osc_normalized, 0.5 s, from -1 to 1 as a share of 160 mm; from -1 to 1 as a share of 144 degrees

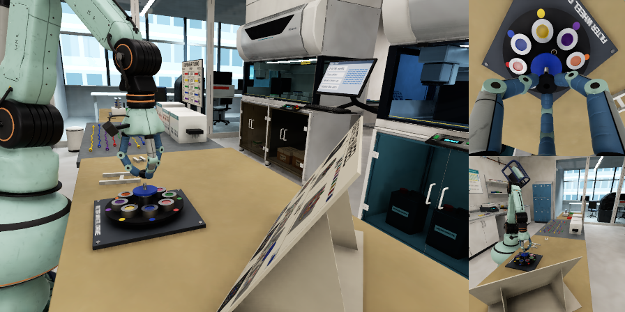R 157 -279 112, 2 0 -100, 8 100 0, 23, tips 0 -21 145, 18 10 145, -15 9 144. Base. Camera -86 -878 328, 63 73 -27, 76 -65 4

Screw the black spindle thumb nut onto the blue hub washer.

[-0.034, -0.018, -0.041, 0.001, 0.002, 0.000, 0.88, 0.000, 0.000, 0.000, 0.000, 0.000, 0.000, 0.000, 0.000, 0.000, 0.000, 0.000, 0.000]
